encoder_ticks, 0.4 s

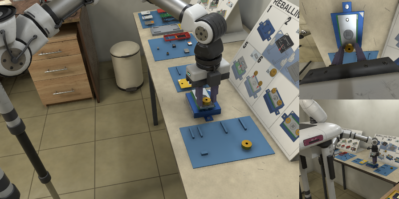R joints -29 111 106 95 69 73 -153, 753 -154 53, 0 -1 -100, 100 5 0, 34. Torso joints 622. Base. Camera 459 -745 574, 16 77 -61, 96 -27 -9
1720,3309,3257,3134,2838,2874,308,34,622,0,0,2048

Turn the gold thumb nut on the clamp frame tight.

1721,3315,3264,3135,2832,2867,241,14,622,0,0,2048
